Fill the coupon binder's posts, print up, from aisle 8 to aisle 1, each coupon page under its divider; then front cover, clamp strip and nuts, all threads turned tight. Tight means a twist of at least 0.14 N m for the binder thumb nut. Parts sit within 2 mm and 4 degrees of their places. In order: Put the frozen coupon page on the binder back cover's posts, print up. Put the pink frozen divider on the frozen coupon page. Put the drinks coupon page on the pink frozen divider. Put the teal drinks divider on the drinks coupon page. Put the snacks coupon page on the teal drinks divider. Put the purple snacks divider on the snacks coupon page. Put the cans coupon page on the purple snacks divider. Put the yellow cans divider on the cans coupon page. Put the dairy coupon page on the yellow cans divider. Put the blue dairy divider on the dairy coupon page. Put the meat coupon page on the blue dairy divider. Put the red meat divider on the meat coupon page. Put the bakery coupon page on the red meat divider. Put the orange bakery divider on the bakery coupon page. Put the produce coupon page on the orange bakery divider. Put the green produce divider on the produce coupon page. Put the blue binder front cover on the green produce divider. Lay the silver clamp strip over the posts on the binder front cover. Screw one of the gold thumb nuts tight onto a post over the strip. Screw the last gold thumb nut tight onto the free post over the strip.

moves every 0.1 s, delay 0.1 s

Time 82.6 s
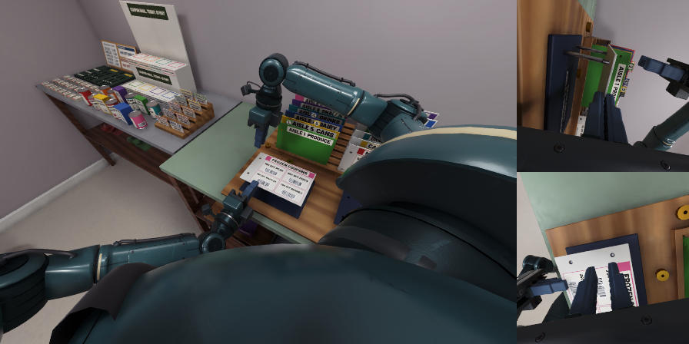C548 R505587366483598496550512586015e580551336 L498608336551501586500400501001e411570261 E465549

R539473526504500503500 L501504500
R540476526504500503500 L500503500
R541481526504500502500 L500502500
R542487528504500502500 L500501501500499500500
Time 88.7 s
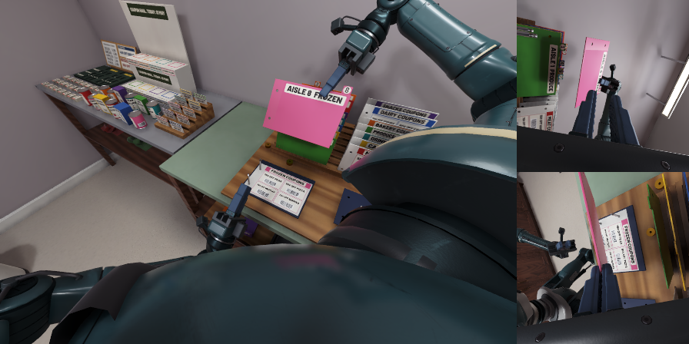C548 R539556363444577470541558571001e606531315 L492591321543450575474413457017e410578255 E465549

R475529461483501510500
R475528462484501510500
R475528462484501510500 L501499502
R479524467486500508500 L503496505
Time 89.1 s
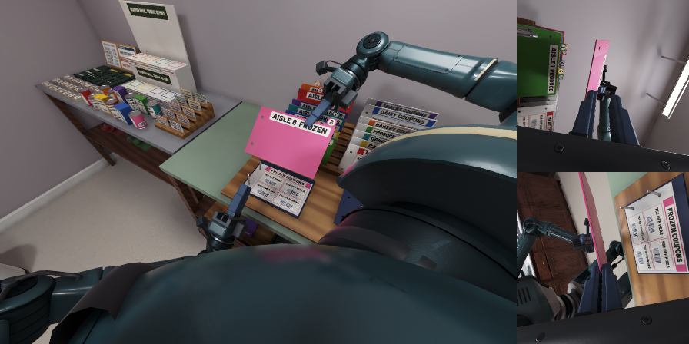C548 R527569345433557452530580552001e609529311 L492591322543450575474413457017e410578255 E465549

R485518476489500506500 L505493510
R491510486493500504500 L506493511
R496504494 L505494509
L503496506
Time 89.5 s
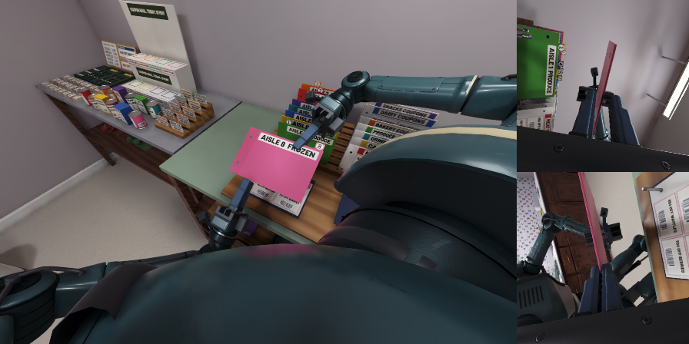C548 R522574338430547447525587543001e608530311 L494588325543450575474413457017e412577257 E465549

hold
hold
hold
L500500500500500500482
hold
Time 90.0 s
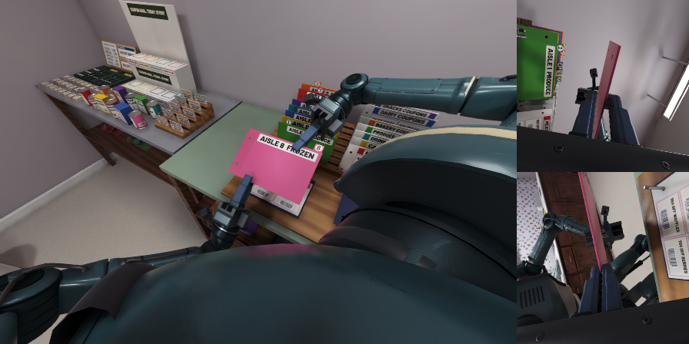C548 R522575338430547447525587543001e609530311 L495588326543450575474413457012e412577257 E465549

hold
hold
R500500500
hold
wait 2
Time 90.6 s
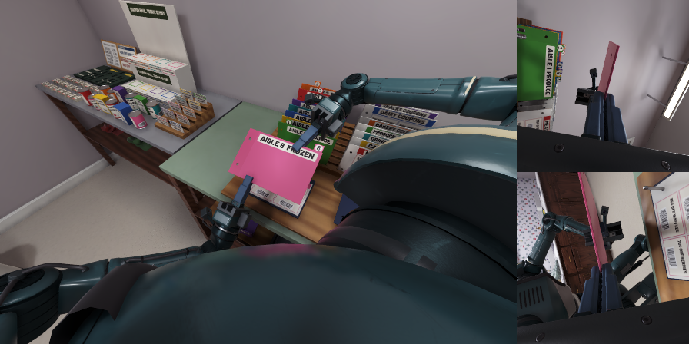C548 R523575338430547447525587543001e609530311 L495588326543450575474413457001e412577257 E465549

hold
hold
R500500500500500500514
hold
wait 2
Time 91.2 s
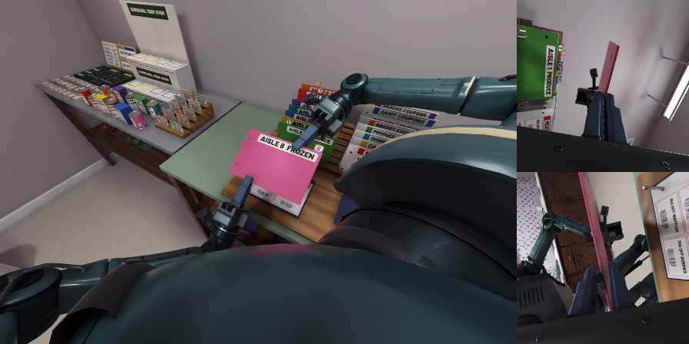C548 R522575338430547447525586543015e609530311 L495588326543450575474413457001e412577257 E465549

R501499501
R502497504
R506492511
R512484522
R513482529501500499500
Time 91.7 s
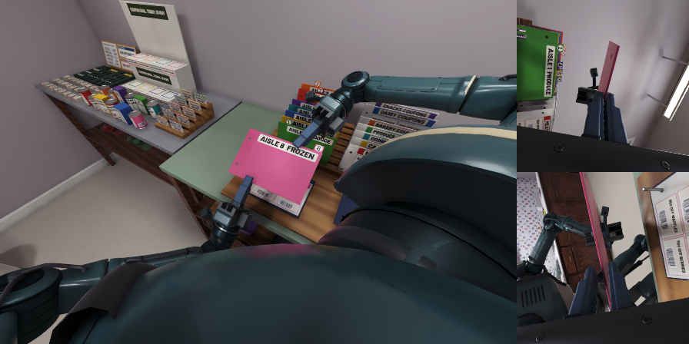C548 R524572341430547447525587543015e608530312 L495588326543450575474413457001e412577257 E465549

R506487531503499497500
R493497527507497494500 L502503502498500501500
R478509522510496490500 L504509505495500503500e501497503
R469518518512495488500 L507516509491500505500e502497504
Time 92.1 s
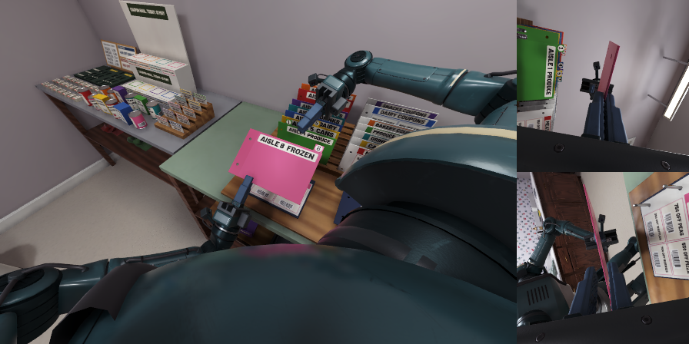C548 R525568353434555448529582550015e602536320 L495589327544452576475412459001e413577258 E465549

R466521516513495487500 L510523512487500507500e503497504
R468521514514495487500 L513525513485500509500
R473521509514497487500e477506519 L514525512484500509500
R478521504514498487500 L515521509484500509500
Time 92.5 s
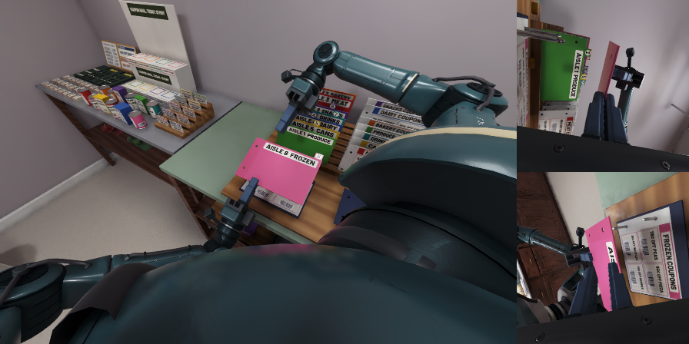C548 R511577359450575456539564566015e591542331 L500598332548472583486404476001e414576260 E465549

R481520501514498488500 L517516503484500509500
R483520500514498488500 L517510499487500507500
R484520500514498487500 L513506497490500505500
R484519500514499487500 L508503498494500503500
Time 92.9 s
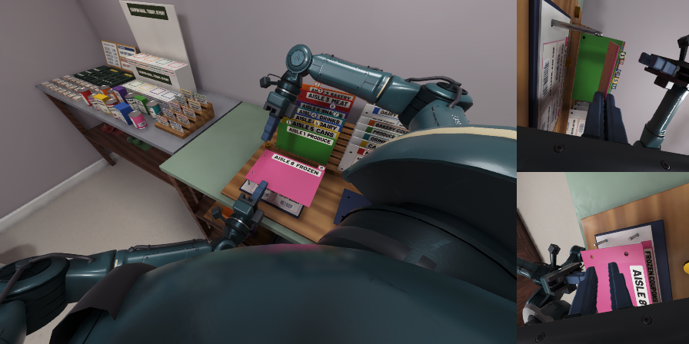C548 R503586360467590472546542578015e584544335 L507604333550496587497400497001e416574262 E465549

R484519500514499488500
R487516500512498490500
R490511500509498492500 L500500500500500500500
R494506500506499495500
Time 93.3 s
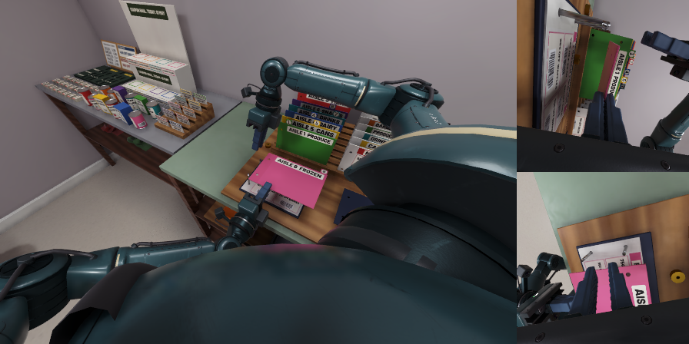C548 R496593360484598490549517585015e576546339 L508605332550500587499400500001e416574262 E465549

hold
R500501500
hold
hold
